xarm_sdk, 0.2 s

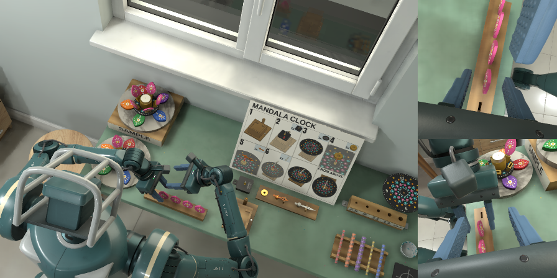R 405 -117 160, -2 77 -64, 100 3 0, 62. L 373 -88 68, -1 -50 -87, -100 1 1, 48. Base. Camera -296 -405 1759, 48 13 -87, 36 -93 7
right.set_servo_cartesian([405.1, -117.4, 159.6, 179.6, -50.3, 92.2])
right.set_gripper_position(480)
left.set_servo_cartesian([373.0, -88.5, 67.6, 179.6, -30.1, -90.2])
left.set_gripper_position(370)
base.move(0.0, 0.0, 0.0)

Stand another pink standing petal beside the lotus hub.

right.set_servo_cartesian([405.1, -117.3, 159.7, 179.6, -50.3, 92.2])
left.set_servo_cartesian([373.1, -88.3, 67.8, 179.6, -30.1, -90.2])
left.set_gripper_position(70)
base.move(0.1, -0.1, 0.0)
